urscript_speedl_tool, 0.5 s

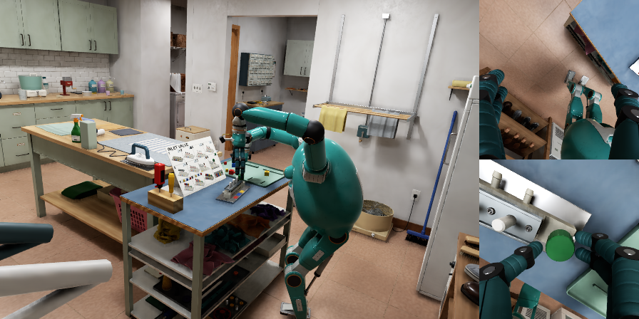R 58 683 1904, -6 100 0, -14 0 99, 40, tips 0 -29 146, 12 27 147, -12 28 146. L 19 441 1337, 0 100 1, -19 -1 98, 126, tips 0 75 145, 12 -74 147, -12 -74 147. Base. Camera 1597, 2 29 96, 100 -7 0

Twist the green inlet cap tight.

speedl(in_tool([-0.007, 0.000, 0.000, 0.15, -0.02, -2.13]), a=5) # right
rq_move(175) # right
set_thumb([0.000, 0.000, 0.000]) # right
set_index([0.000, 0.000, 0.000]) # right
set_middle([0.000, 0.000, 0.000]) # right
speedl(in_tool([0.000, 0.000, 0.000, 0.00, 0.00, 0.00]), a=5) # left
rq_move(0) # left
set_thumb([0.000, 0.000, 0.000]) # left
set_index([0.000, 0.000, 0.000]) # left
set_middle([0.000, 0.000, 0.000]) # left
set_base([0.000, 0.000, 0.000])
